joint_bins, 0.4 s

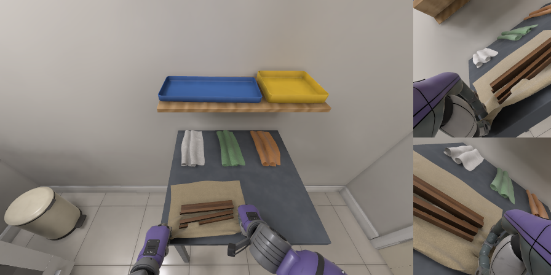R joints 6 33 -40 120 -12 -66 54, 314 -124 12, 0 0 -100, 100 0 0, 0, tips 18 42 105, 20 52 106, 6 45 62, -10 43 55. L joints -12 34 -38 124 -43 -52 69, 268 129 25, 26 0 -97, -97 0 -26, 0, tips 16 -44 122, 21 -57 125, 4 -55 124, -13 -52 122. Torso joints 495. Base. Head 0 45. Camera 131 0 631, 71 0 -70, 0 -100 0

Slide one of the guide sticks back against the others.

127 129 129 131 129 126 128 0 128 129 128 128 128 128 128 128 128 128 128 128 128 128 128 128 128 128 128 0 128 128 128 128 128 128 128 128 128 128 128 128 128 128 128 128 128 128
